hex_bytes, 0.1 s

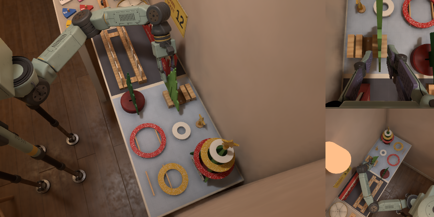R 56 728 528, 19 85 -49, -93 0 -36, 30. Base. Camera 859, 4 89 45, 100 -4 0

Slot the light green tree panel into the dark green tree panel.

801801855800800800BFF800800800
